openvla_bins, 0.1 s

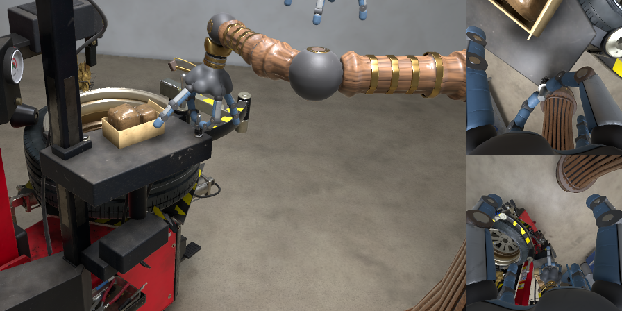R 265 -427 1613, -8 83 55, -33 50 -80, 195, tips 0 -110 179, 109 0 179, 0 109 179, -109 0 179. L -98 -88 1584, -25 86 44, -54 -50 68, 18, tips 0 19 162, 132 0 169, 0 -19 162, -131 0 169. Camera 844, 8 -83 -55

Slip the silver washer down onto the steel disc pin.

128 128 128 128 128 128 255 128 128 128 128 128 128 128 128 128 128 128 128 128 130 129 128 128 128 19 128 128 128 128 128 128 128 128 128 128 128 128
